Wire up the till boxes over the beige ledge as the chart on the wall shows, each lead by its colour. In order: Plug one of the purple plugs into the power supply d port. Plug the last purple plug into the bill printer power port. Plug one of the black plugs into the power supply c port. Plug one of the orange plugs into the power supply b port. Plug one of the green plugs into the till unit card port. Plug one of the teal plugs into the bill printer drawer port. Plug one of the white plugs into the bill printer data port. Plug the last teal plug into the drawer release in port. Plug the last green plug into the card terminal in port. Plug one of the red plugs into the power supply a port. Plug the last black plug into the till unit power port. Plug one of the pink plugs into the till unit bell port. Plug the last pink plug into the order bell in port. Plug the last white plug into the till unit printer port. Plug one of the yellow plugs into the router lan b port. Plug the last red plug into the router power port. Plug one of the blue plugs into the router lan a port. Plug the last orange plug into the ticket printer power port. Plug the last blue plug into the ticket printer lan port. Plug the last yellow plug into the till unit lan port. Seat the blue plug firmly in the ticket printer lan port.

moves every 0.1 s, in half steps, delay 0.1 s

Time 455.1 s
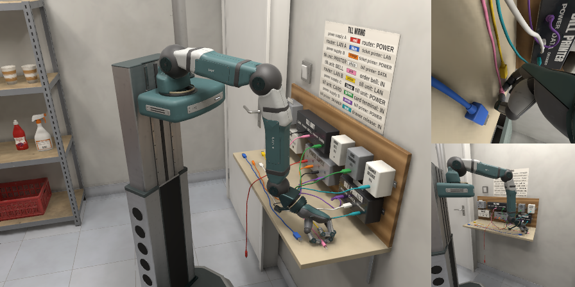C524 R584691477512572432599500516001t517534606i519557607m507544569e539564512

R499502498530520504500
R499502498529522502500
R499502498529524500500
R500502500522518501500
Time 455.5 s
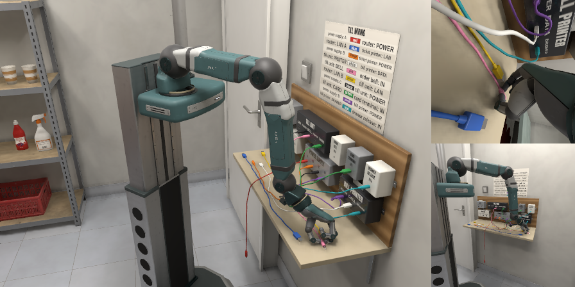C524 R584692477501585448600500501001t517534606i519557607m507544569e538559511

hold
R502500499502502499500
hold
R500502500500500500500
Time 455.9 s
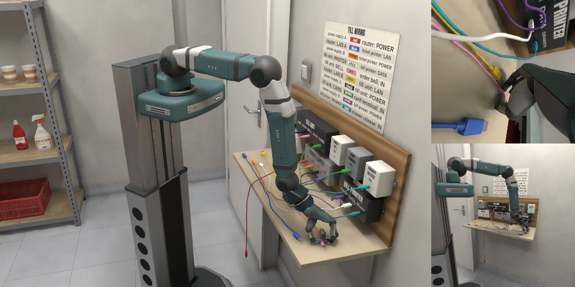C524 R584692477498589455600500495001t517534606i519556607m507544569e538558511

Rt501504498i501496498
Rt501508496i501492496m500500498
Rt501512494i502489494m500500497
Rt502513493i503488493m500500497
R499492498t502515492i503486492m500500497
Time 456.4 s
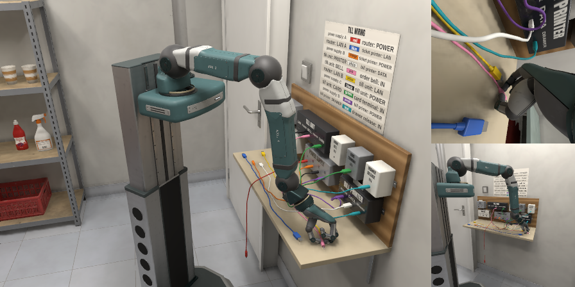C524 R584692477498589455600500495000t517534606i519556607m507544567e538558511

R499474498m500501498
R487458499496496506500t502514492i503487492m500501498
R464454503493488514500t501510495i502491495m500501498
R451454508489482520500t500507496i501494496
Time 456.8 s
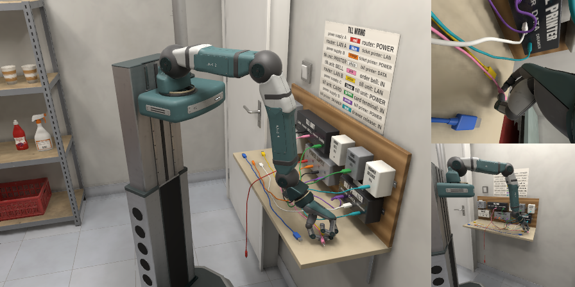C524 R583687477497589454600502496001t518534606i519556608m507544564e538552511

R448456516488476523500t501509495i502492495
R450452526489474525500t501510494i502491494
R454448534490472522500t501512494i502489494
R460444538492472521500t501513493i501488493
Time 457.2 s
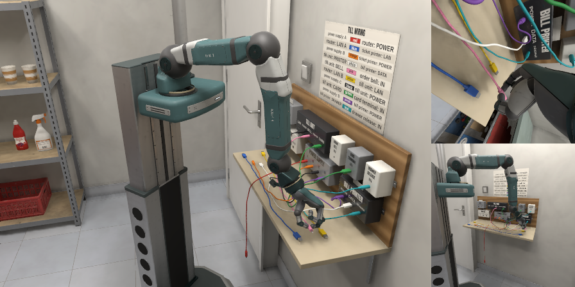C524 R572677481492584446598518512001t518535606i520556608m507545562e536539511

R465444540492472521500t502514492i501487491
R470448542493470518500t502515492i501486490
R476450545493468518500t503516492i502484490
R484454547493468518500
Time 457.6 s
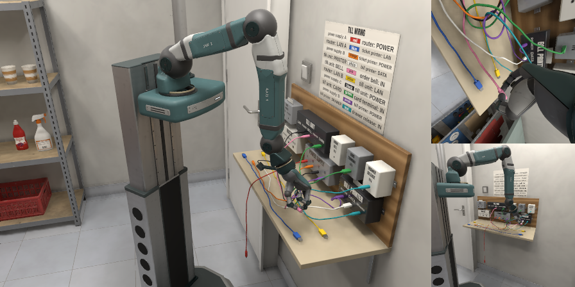C524 R564665489493578438589533531000t517535606i519556608m507545562e534524516

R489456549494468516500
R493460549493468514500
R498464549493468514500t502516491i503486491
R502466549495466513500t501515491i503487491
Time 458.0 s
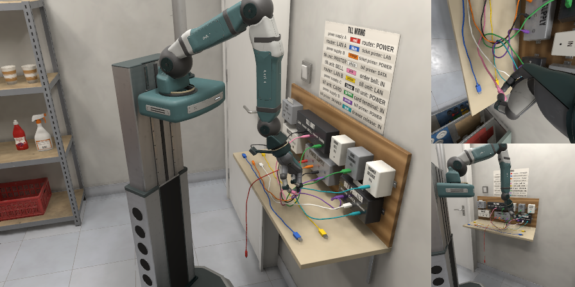C524 R562655500500574433575545549001t518534607i519555609m507545562e532513524

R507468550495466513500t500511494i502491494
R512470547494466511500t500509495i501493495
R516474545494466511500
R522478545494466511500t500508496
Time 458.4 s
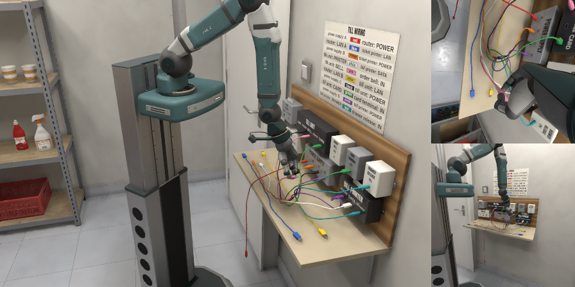C524 R563648510510571431555554563000t518535607i519555608m507545562e531506532

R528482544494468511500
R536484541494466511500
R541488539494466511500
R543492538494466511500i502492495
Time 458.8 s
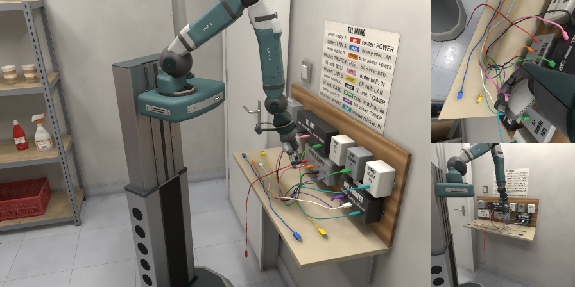C524 R569643519522569432533561572000t518535607i519555608m507545562e530502540

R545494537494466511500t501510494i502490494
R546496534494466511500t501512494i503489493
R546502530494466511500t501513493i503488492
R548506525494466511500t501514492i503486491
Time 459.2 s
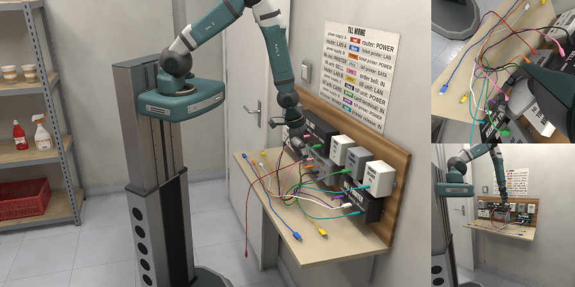C524 R579642527533569436508566575000t518535607i519555608m507545562e532503546

R551510521494468511500t501516491i503485490
R551510517497474508500
R550506513497484503500i503485490
R536502508500492500500t501515491
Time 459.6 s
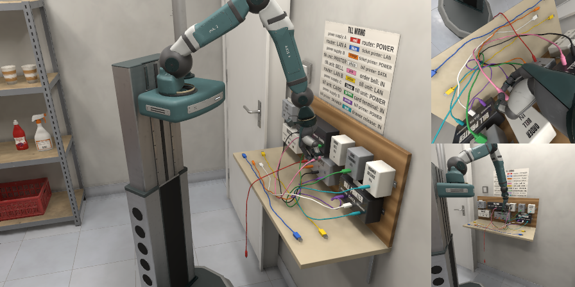C524 R590644532542569442486569571000t518536606i519555608m507545562e536508549

R517500503t501511493i502488492
Rt500507496i501492495
hold
hold
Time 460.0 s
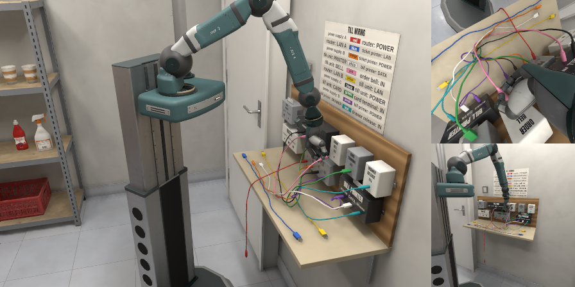C524 R595644533544569443483569571000t518535606i519555608m507545562e538510549

R507500501504506514500
R516502502505510526500
R519502503504508524500
R514500502503506516500
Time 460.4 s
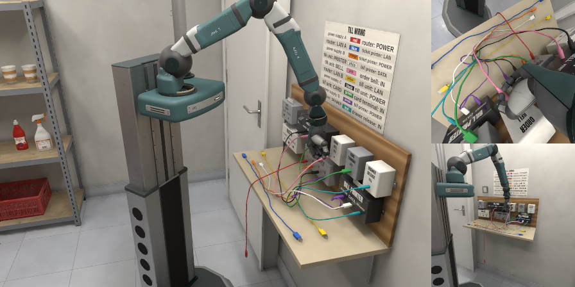C524 R596644533535574443480566573000t518535606i519555608m507545562e539512549

R510500502
R507500501
R504500500
R504500500
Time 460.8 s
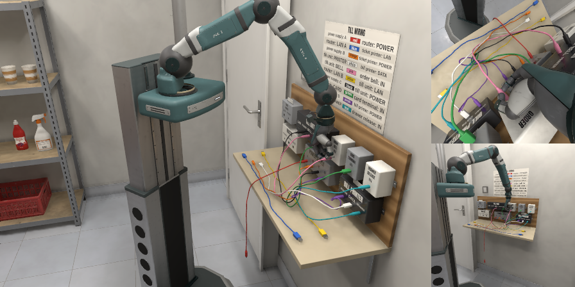C524 R599645533528577443477563574000t518535606i519555608m507545562e541515550

R503498501499496494500
R501496502498492490500
R499496503497490488500
R502498504497490488500
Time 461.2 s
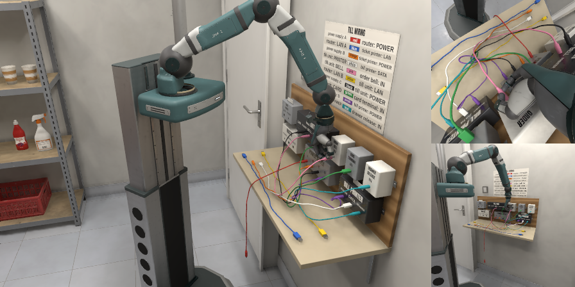C524 R599644534533576443477565573000t518535606i519555608m507545562e541514550

Ri502491495
R501498502499498498500
Rt500510495i502490494
R500500500t500509495i502491494
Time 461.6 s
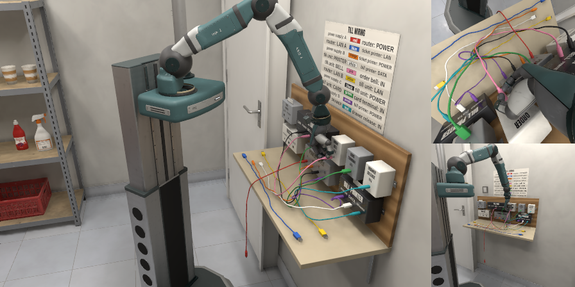C524 R600644534539573444478567571000t518535607i519555608m507545562e540513550

Rt499508496
Ri501492495
Rt499510495i499491495
Rt500515492i500488492m500500501
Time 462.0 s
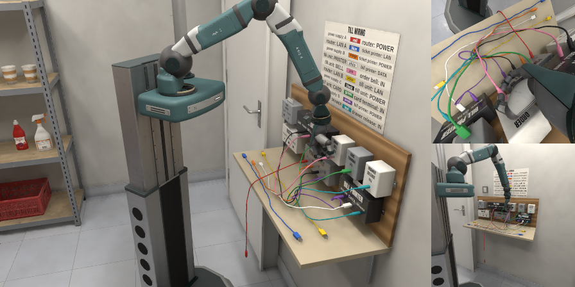C524 R600644534539573444478567571000t518534607i521555608m507545562e540513550

R504500500t501513493
R507500501t501515491i503486490
R507500501t501517490i503484489
R508500503t501519488i503483487m500500499
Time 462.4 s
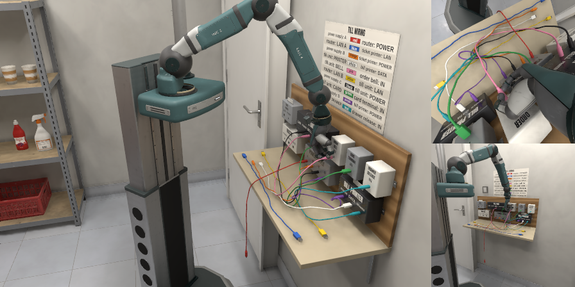C524 R600644534539573444478567571000t518535607i520555608m507545563e540513550

R510500502t502521487i504481486
R512498501t502522486i505480485
R512498503
R514498502t501521486i505480484
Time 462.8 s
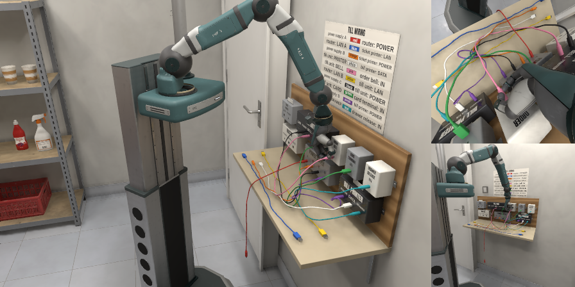C524 R601644534539573444477567571000t519536607i519555608m507545562e540514550

R515498504
R517498503
R517498503
R519498503
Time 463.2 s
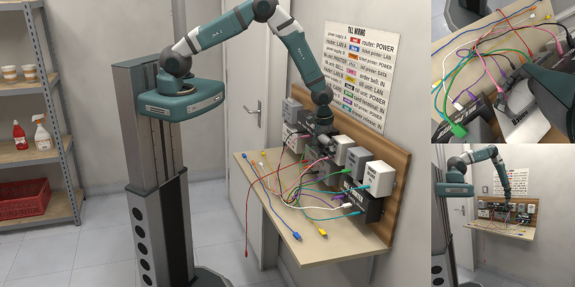C524 R602644535539573444477566571000t520536607i519555608m507545562e541514551

R521498504
R526498504t501521486i505481486
R526498504
R524498505
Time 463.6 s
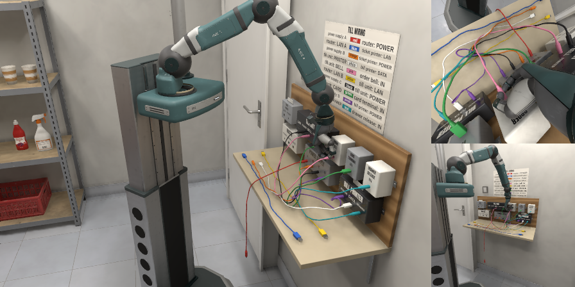C524 R603644535539573444477566571000t522536606i519555608m507545562e541515551

hold
hold
R514498502
R507500501
R500500500500500500500
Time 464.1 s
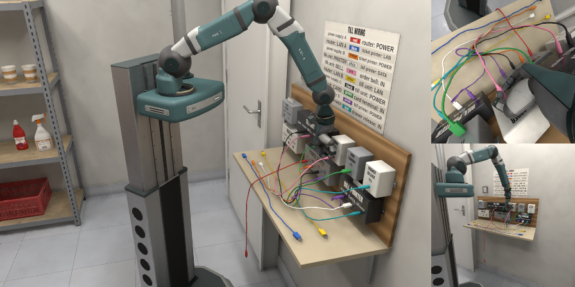C524 R603644535539573444477566571000t523536606i519555608m507545562e541515551

R495500498
hold
R496500500
hold
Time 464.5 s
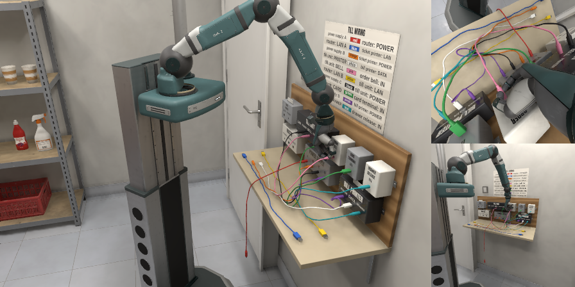C524 R603644535539573444476567571000t522536606i519555608m507545562e541514551

hold
Rt499516490i503485489
Rt499506497i501494497
Rt500499500i500501500
Rt500497500i499503500
Rt501495501i500505499
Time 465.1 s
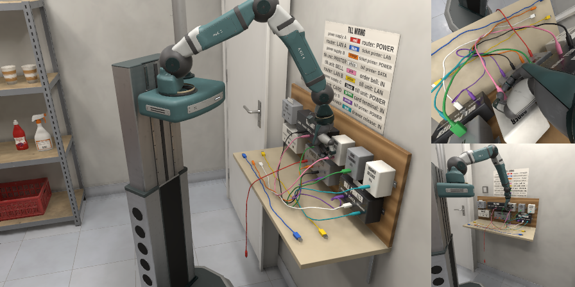C524 R602644535539573444477567571001t521535607i518556609m507545562e541514551

Rt498490501i499512499m500499505
Rt496490500i499509499m500499506
R500500500t496497499m500500506
Rm500500506
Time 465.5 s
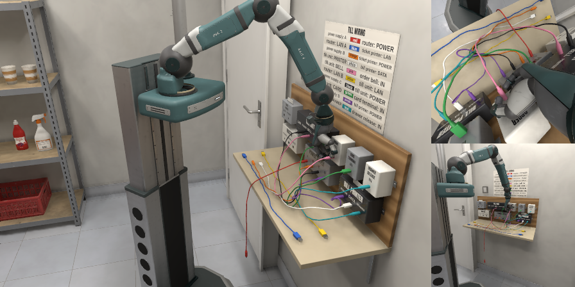C524 R602644535539573444477567571016t519525607i517566608m507544567e541514551

Rm500500506
R498498501
R485488505t500501500
R470474507
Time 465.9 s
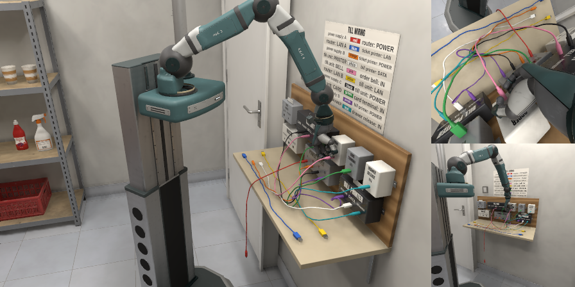C524 R602644535539573444477566571014t518527606i517567607m507544574e541514551

R456456493500508496500
R447444475500518491500
R443444460501526488500
R441450452503530488500
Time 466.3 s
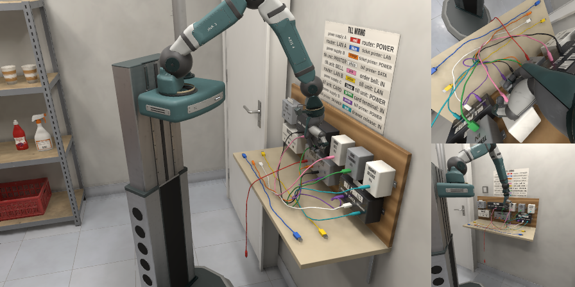C524 R592634532538572441486567573013t518527606i517567607m507544574e534504550

R439462451503532488500
R435474452502532486500
R434484455502532486500
R433492458502532486500
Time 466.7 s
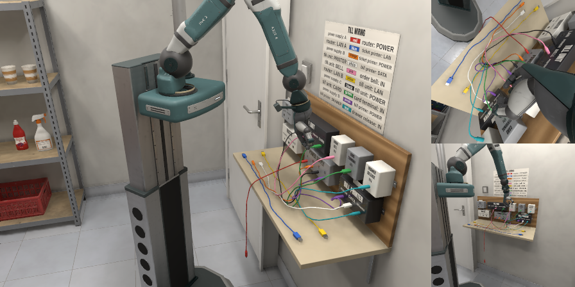C524 R576626521529569434514566574013t518527606i517567607m507544574e521492545

R431500458502532486500
R432508460502532486500
R434518464502532486500
R433532466502530486500
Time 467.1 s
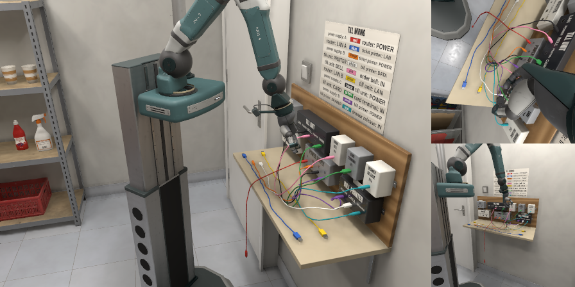C524 R564627514521568430535562570013t518527606i517567607m507544574e517490541

R432548469500530485500
R435562472500530485500
R440576478501526488500
R447584484501522488500
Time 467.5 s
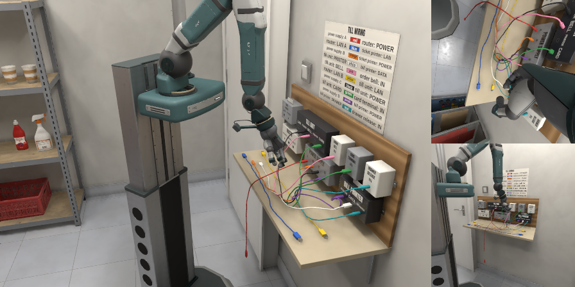C524 R549638508513567427557556561013t518527606i517567607m507544574e521496533

R453582488500520489500
R461574491500516491500
R476546495500510496500
hold
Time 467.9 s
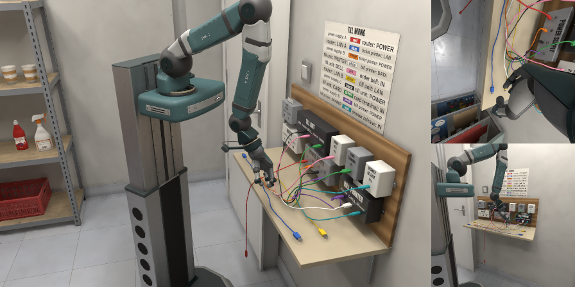C524 R539656505507567426568551552013t518527606i517567607m507544574e532517520

hold
hold
R500500500
hold
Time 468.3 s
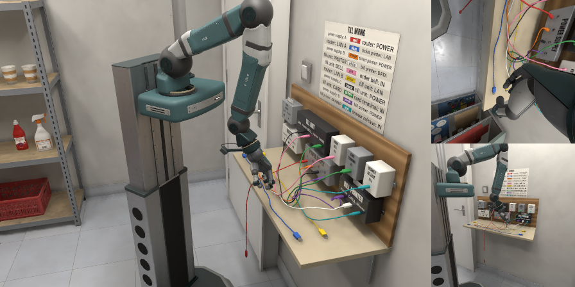C524 R539656505507567426568551552013t518527606i517567607m507544574e532517520

B500500497
B500500489
B500500477
R499500498 B500500464
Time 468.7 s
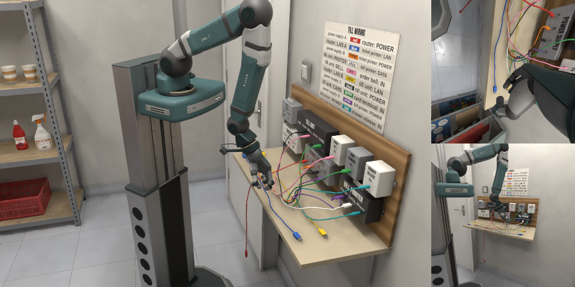C524 R538656504505567426569551551013t518527606i517567607m507544574e531517519

B500500452
R499500498 B500500443
B500500435
B500500429
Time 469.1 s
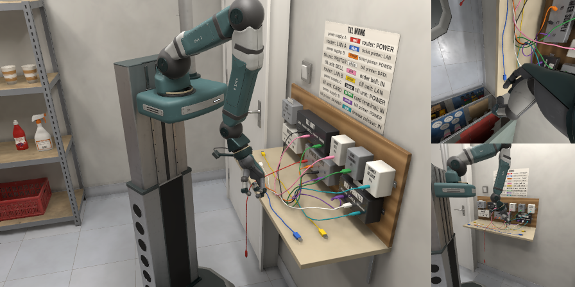C524 R527656492494566426576551540013t518527606i517567607m507544574e524517509

B500500425
B500500423
R497500499500502500500 B500500423
B500500424
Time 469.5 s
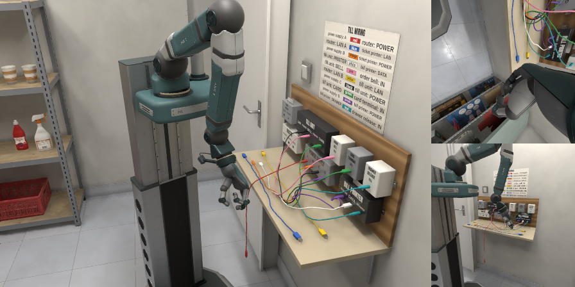C524 R506656476475567430584551519013t518527606i517567607m507544574e505517492

R500500500 B500500428
B500500434
B500500442
B500500452
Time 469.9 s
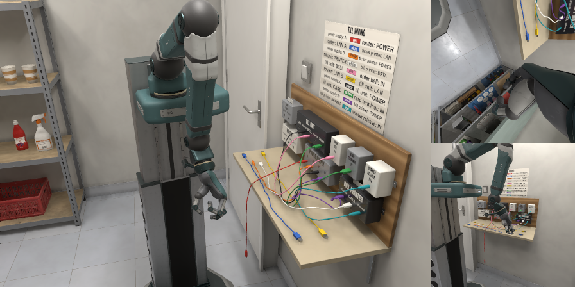C524 R486656468461567436586551501013t518527606i517567607m507544574e489517484

B500500462
B500500474
R501498502500500500500 B500500486
R503498501 B499500496
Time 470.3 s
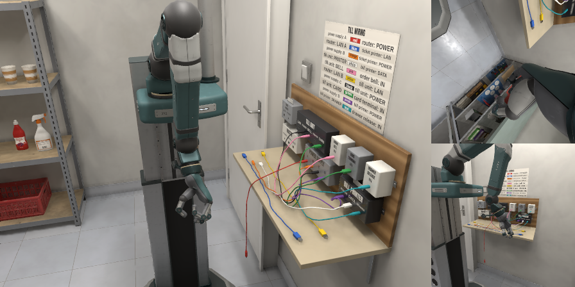C524 R478656465456567440586551494013t518527606i517567607m507544574e482517481

B494500500
B488500501
B481500501
B474500500
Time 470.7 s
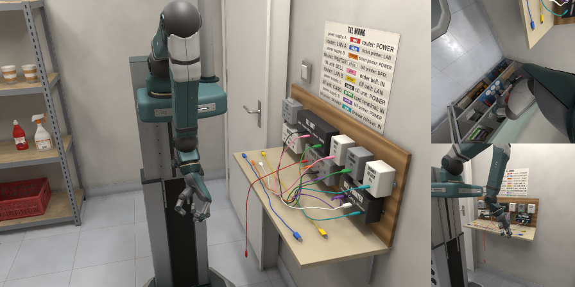C524 R477656468456567440586551494013t518527606i517567607m507544574e481517484

B468500500
B462500500
B457500500
B452500500
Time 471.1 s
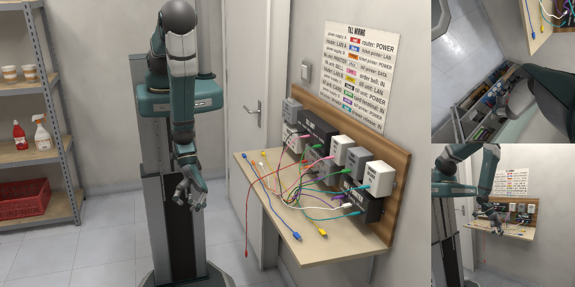C524 R474656483456567440586551494013t518527606i517567607m507544574e478517497

B447500500
B442500500
B438500500
B435500500
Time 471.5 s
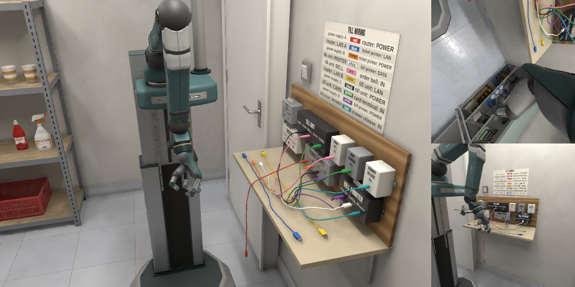C524 R468656506456567440586551494013t518527606i517567607m507544574e473517519

B432500500
B430500500
B429500500
B427500500
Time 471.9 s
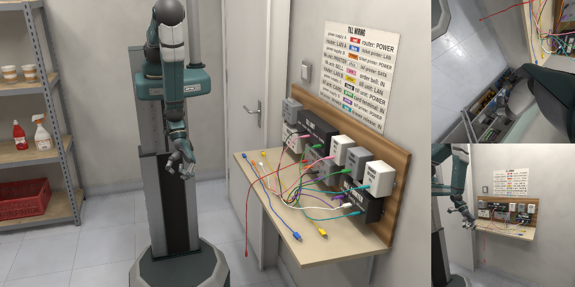C524 R461656535456567440586551494013t518527606i517567607m507544574e466517547

B426500500
B426500500
B427500500
B429500500
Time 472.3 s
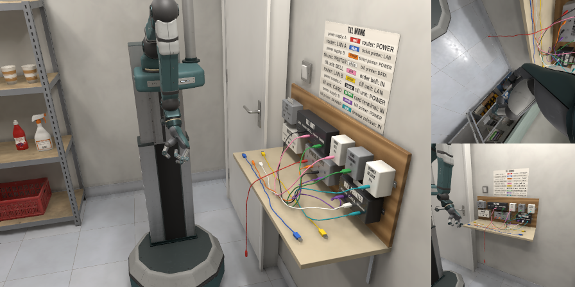C524 R454655566456567440586551494013t518527606i517567607m507544574e458517578

B431500500
B433500500
B436500500
B439500500
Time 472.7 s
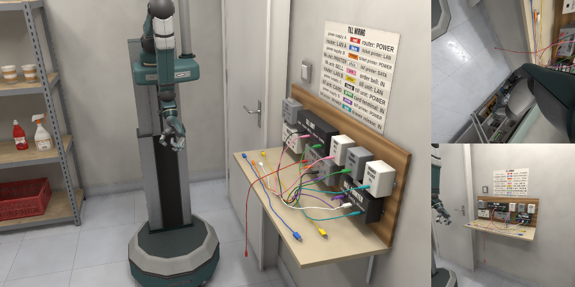C524 R447656595456567440586551494013t518527606i517567607m507544574e451517607

B443500500
B448500500
B453500500
B458500500
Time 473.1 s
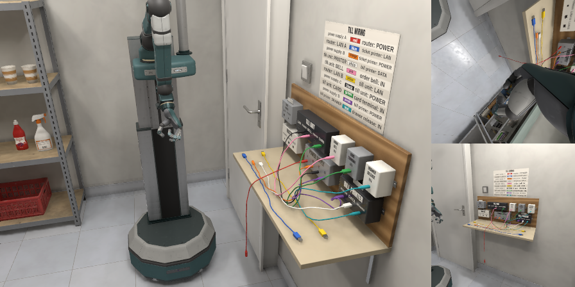C524 R441655618456567440586551494013t518527606i517567607m507544574e446517632

B463500500
B469500500
B476500500
B483500500
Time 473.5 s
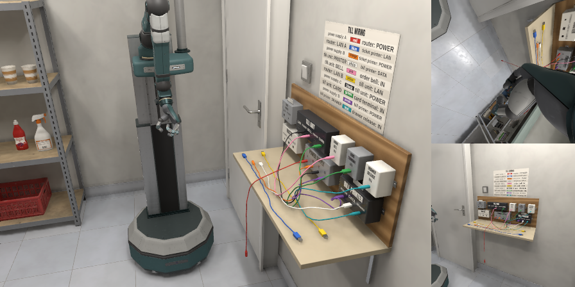C524 R438655633456567440586551494013t518527606i517567607m507544574e442517647

R501502497 B489500500
hold
B499500506
B500500516
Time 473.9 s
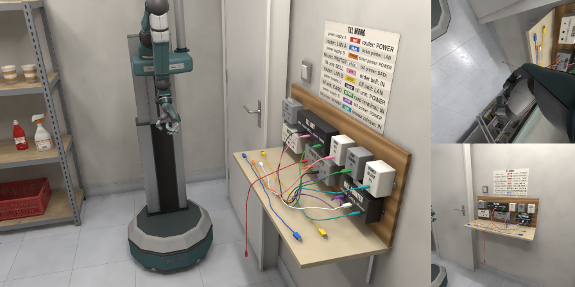C524 R437656637456567440586551494013t518527606i517567607m507544574e441517653

B500500529
B500500540
R501500502498498501500 B500500551
B500500559
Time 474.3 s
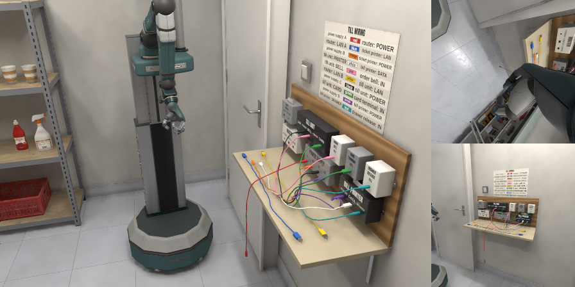C524 R449656640464566435586551504013t518527606i517567607m507544574e451517656

R500500500500500500500 B500500567
B500500572
R501498502 B500500576
B500500578
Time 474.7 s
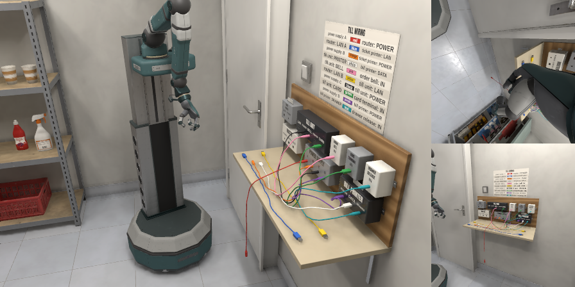C524 R469656650479567428583551523013t518527606i517567607m507544574e467517666

B500500578
B500500575
B500500571
B500500565
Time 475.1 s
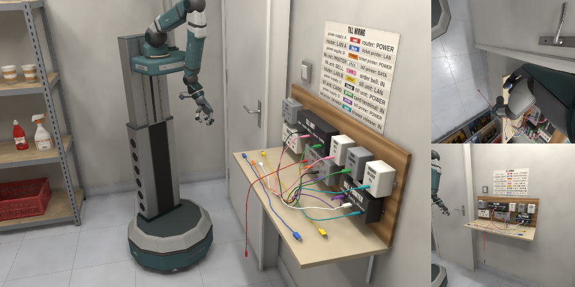C524 R486656663493567426577551539013t518527606i517567607m507544574e479517676

B500500558
B500500548
B500500538
R499500498 B500500526
